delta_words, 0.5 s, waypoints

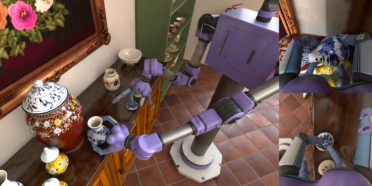R -39 764 703, -39 91 -17, -40 0 92, 22, tips 0 -23 173, 134 0 167, 1 19 171, -134 0 168. L -209 710 462, -87 22 43, 45 70 55, 93, tips 0 68 178, 46 0 178, -1 -45 178, -66 0 178. Camera 1701, 0 69 72, 100 0 0

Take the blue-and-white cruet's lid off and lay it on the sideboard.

R up 5 ccw 1 open 69t500468506i513500490m499537508r493500495 L down 3 near 1 close 15t500470493i460492482m509540479r546507484
